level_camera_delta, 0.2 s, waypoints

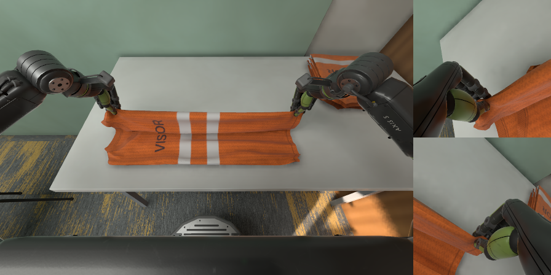R 297 403 379, -1 100 -7, -1 7 100, 0, tips 13 39 124, 22 51 126, 2 50 125, -12 47 122, -27 49 109. L -305 402 385, 1 100 -6, 0 -6 -100, 0, tips 13 -39 124, 22 -50 126, 2 -49 125, -12 -47 122, -28 -49 110. Base. Head 0 56. Camera 1319, 0 83 56, 100 0 0

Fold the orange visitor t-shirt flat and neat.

R501499500501500500500t508539477i496475487m503489493r500501500l500500500 L500500500501500500500t509460477i496525487m504512493l501499500 B500500500 E499498
